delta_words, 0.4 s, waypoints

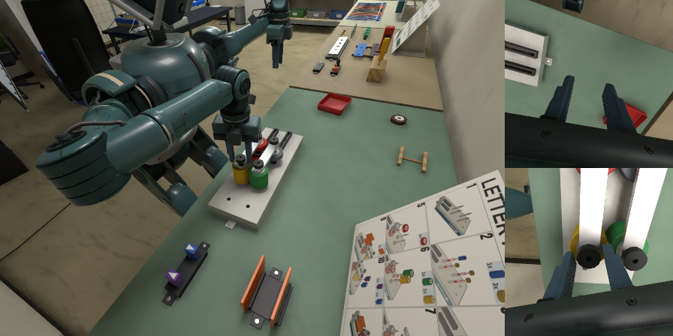R -52 410 460, 0 100 0, 99 0 -16, 35. L 76 299 839, 1 100 0, 36 0 93, 37. Base. Camera 542, -3 70 71, 100 5 0

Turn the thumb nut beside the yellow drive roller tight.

R near 1 ccw 47 B500500500
